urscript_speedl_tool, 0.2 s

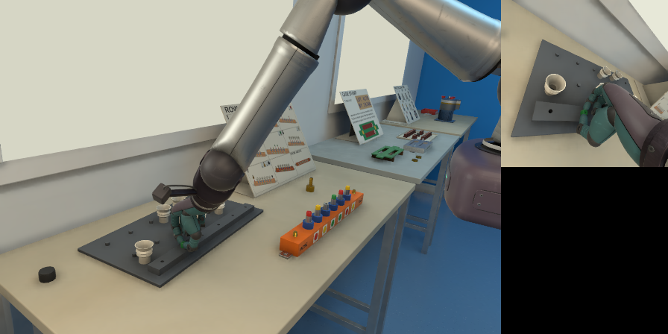R -115 398 686, 0 100 0, -58 0 81, 2, tips 18 34 106, 19 57 108, 7 44 68, -9 40 61, -21 40 55. Base. Camera 418, 2 29 96, 100 -6 0

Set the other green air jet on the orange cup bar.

speedl(in_tool([-0.030, -0.006, -0.082, 0.00, 0.00, 0.00]), a=5)
rq_move(255)
set_thumb([0.000, 0.000, 0.000])
set_index([0.000, 0.000, 0.000])
set_middle([0.000, 0.000, -0.007])
set_ring([-0.002, 0.002, -0.005])
set_little([0.000, 0.002, -0.005])
set_base([0.000, 0.000, 0.00])
